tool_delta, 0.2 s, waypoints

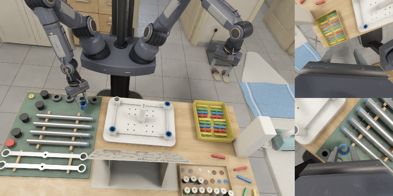R -234 967 678, 23 93 -29, -70 -5 -71, 37. L 437 680 728, 0 100 0, -90 0 44, 66. Base. Camera 1061, 10 79 61, 99 -13 0

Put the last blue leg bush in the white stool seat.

R535477506489497506485 L501501500 B500500500
